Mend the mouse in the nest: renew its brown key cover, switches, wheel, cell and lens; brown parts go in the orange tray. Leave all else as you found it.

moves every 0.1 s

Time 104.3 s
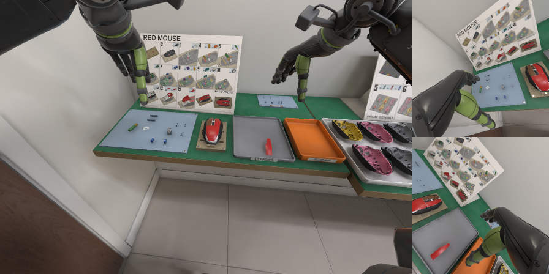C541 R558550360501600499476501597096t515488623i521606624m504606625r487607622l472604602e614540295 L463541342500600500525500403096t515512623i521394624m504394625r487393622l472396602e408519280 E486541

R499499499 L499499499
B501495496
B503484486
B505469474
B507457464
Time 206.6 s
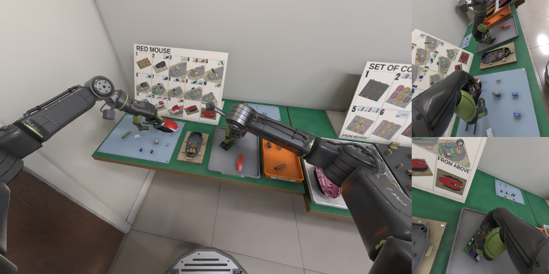C548 R524630362481598495547513587007t517532607i518563608m506544575r490540566l479539560e586584300 L446614364500600501406501466007t517469607i518437608m506457574r490460566l479461559e392567290 E500548

hold
R501499499
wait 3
Rt500504500i501495500
hold
Ri501495500
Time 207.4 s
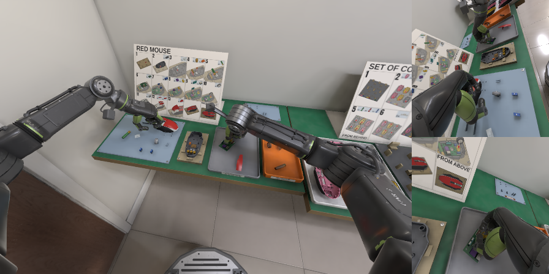C548 R524630362481598495547513587001t518535607i519559608m506544575r490540566l479539560e587584300 L446614364500600501406501466007t517469607i518437608m506457574r490460566l479461559e392567290 E500548

Rt500502500i500495500
Rt500498499i500499499
Rt500500498i500497498m500500498r500500499l500500499
Rt501502497m500500497r500500497l501500497
Rt501504498i501496498
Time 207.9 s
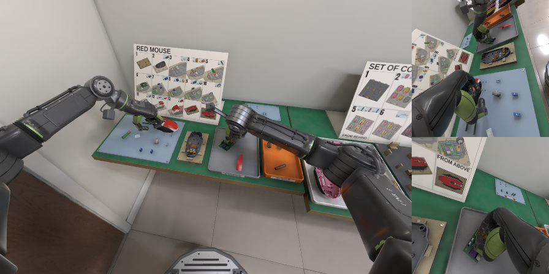C548 R524630362481598495547513587002t518534606i518557607m507544572r490540564l479539558e587584300 L446614364500600501406501466007t517469607i518437608m506457574r490460566l479461559e392567290 E500548

Rm500500497r500500497
Rt500503499m500500497r500500497l501500497
Rm500500497
Rm500500497r500500497
Rm500500497r500501497l500501498
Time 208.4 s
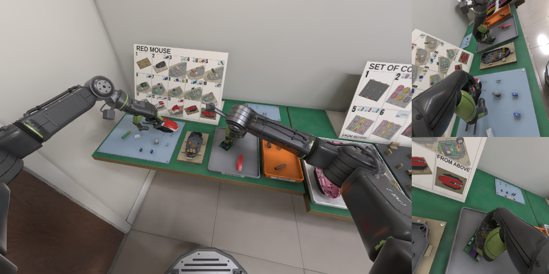C548 R524630362481598495547513587002t518534607i519557607m507544568r490540560l479539555e587584300 L446614364500600501406501466007t517469607i518437608m506457574r490460566l479461559e392567290 E500548

R500497499
R500495499m500500497
R501488499r500501499l500501499
R503479498500499500500
R514477494500495500500
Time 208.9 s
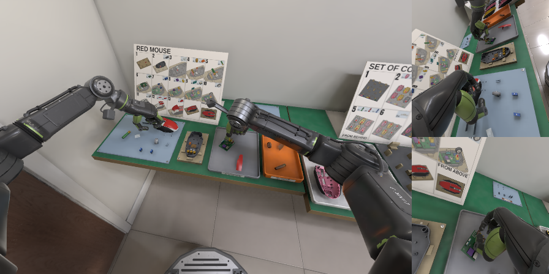C548 R525624362481598495546513588002t518534607i519557607m507544565r490541558l479541553e587582301 L446614364500600501406501466007t517469607i518437608m506457574r490460566l479461559e392567290 E500548

R530485487500489500500e534488486
R543492483500484500500
R548496480500482500500
R548499480499482500500
R547499480499482500500
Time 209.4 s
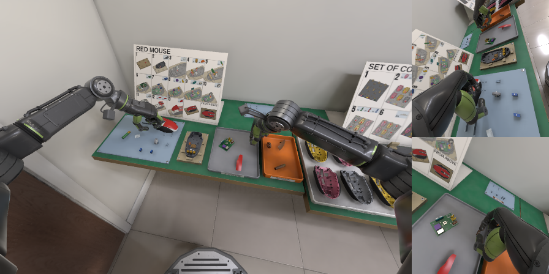C548 R547622353483598489518514597002t518534607i519557607m507544565r490542558l479541553e609577287 L446614364500600501406501466007t517469607i518437608m506457574r490460566l479461559e392567291 E500548

R547498481500482500500
R547498480500482500500
R546499480499482500500
R546499481499482500500
R538500485500485500500
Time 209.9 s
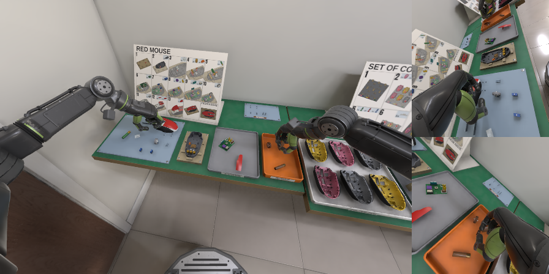C548 R572621343487598483486515598002t518534607i519557607m507544565r490542558l479541553e626569266 L446614364500600501406500466007t517469607i518437608m506457574r490460566l479461559e392567291 E500548

R523503490500491500500
R509509495500496500500
R503515498
R501517499
R500514499
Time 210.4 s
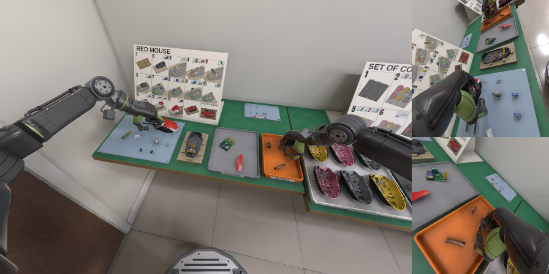C548 R577628341488598482480515597002t518534607i519557607m507544565r490542558l479541553e628568261 L446615364500600501406500466007t517469607i518437608m506457574r490460566l479461559e392567291 E500548

R500509498
hold
hold
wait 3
R499498500
Re500497502
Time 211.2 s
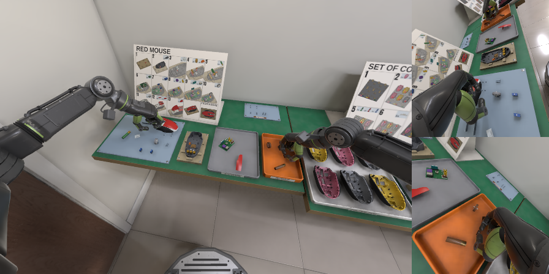C548 R577630341488598482480515597002t518534607i519557607m507544565r490542558l479541553e628569261 L446614364500600501406500466007t517469607i518437608m506457574r490460566l479461559e392567291 E500548

hold
hold
hold
Rt500502499i500498499
Rt499500500i500499500
Rt500498500i500502500
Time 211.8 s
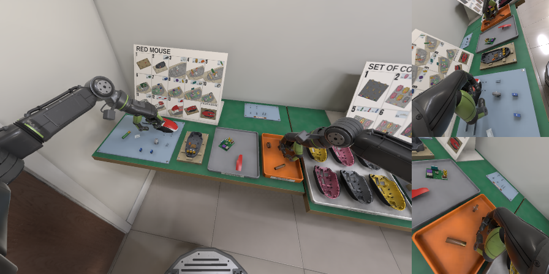C548 R577630341488598482480515597002t518534607i519557608m507544565r490542558l479541553e628568262 L446614364500600501406500466007t517469607i518437608m506457574r490460566l479461559e392567291 E500548

Rt500495500i500505500
Ri499506500m500500501
Rt500499500m500499505r500500503l500499503
Rm500500506r500500504l500499504
Rm500500506r500499503l500499503
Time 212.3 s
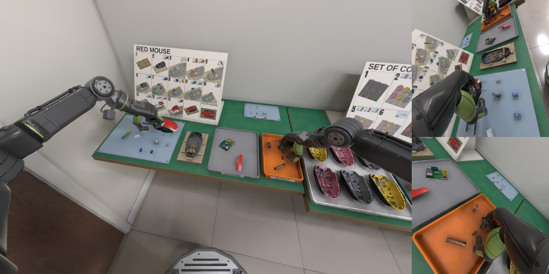C548 R577630341488598482480515597008t517530607i518563608m507543569r490541560l479540555e628568262 L446614364500600501406500466007t517469607i518437608m506457574r490460566l479461559e392567291 E500548

Rm500500505r500500502l500500502
Rr500500502l500500502
Rr500500502
Rr500500502l500500502
Rr500500502
R499494499500499500500t500501500
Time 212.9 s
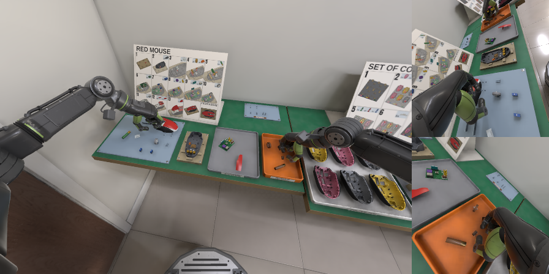C548 R577630341488598482480515597007t517531607i518563608m507543573r490541564l478540558e628568262 L446614364500600501406500466007t517469607i518437608m506457574r490460566l479461559e392567291 E500548

R498486499
R497482499500500499500r500499501l501499501
R496485500500501499500
R490490502500504499500
R482495505501509499500
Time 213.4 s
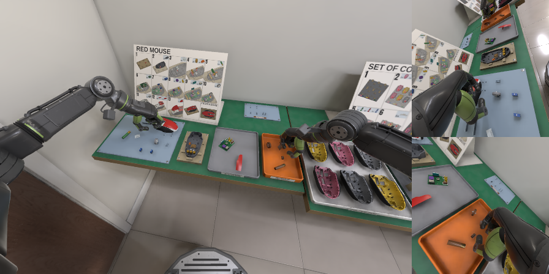C548 R575624341489598482482515597006t517532607i518563608m507543574r490540566l479539560e628567263 L446614364500600501406500466007t517469607i518437608m506457574r490460566l479461559e392567291 E500548

R473498508502513498500
R467499510503516497500
R463499511503517497500
R463499512503518497500
R463499512504518497500
